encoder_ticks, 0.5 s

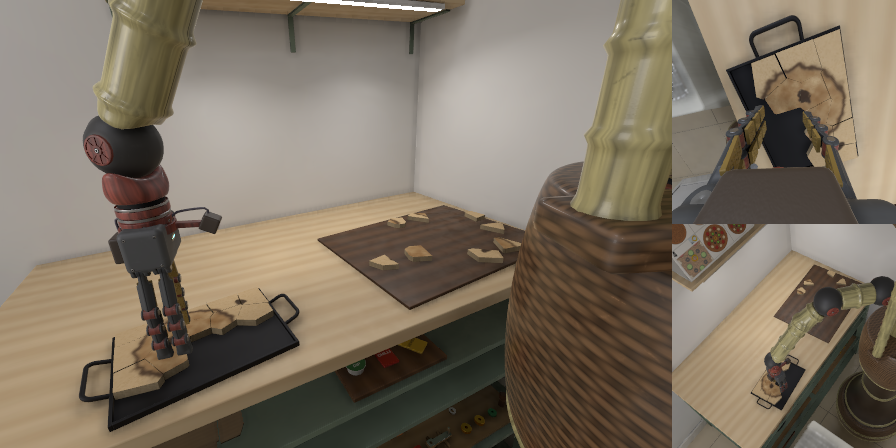R joints -77 48 23 76 -1 32 -26, 176 640 68, 1 0 -100, 97 24 1, 62. Torso joints 410. Base. Camera -232 392 385, 93 -1 -36, -3 -100 -5
1170,2591,2312,2918,2041,2415,1751,62,410,0,0,2048

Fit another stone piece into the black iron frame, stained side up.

1294,2478,2385,3067,2037,2307,1670,72,410,0,0,2048
